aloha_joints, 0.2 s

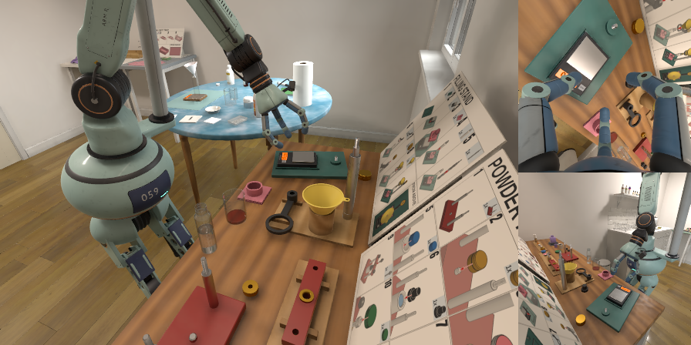R joints -40 15 127 103 -22 -22, 404 258 115, 52 5 -86, 58 -75 31, 72, tips 0 -45 147, 38 22 147, -38 22 146. Torso joints 280. Base. Camera 766 -400 463, -50 69 -53, 83 56 -6
[-0.706, 0.266, 2.210, 1.793, -0.386, -0.377, 0.51, 0.000, -0.045, 0.147, 0.038, 0.022, 0.147, -0.038, 0.022, 0.146, 0.280, 0.000, 0.000, 0.000]

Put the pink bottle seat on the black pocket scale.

[-0.745, 0.239, 2.306, 1.602, -0.568, 0.029, 0.41, 0.000, -0.041, 0.146, 0.033, 0.019, 0.146, -0.034, 0.019, 0.145, 0.280, 0.000, 0.000, 0.000]
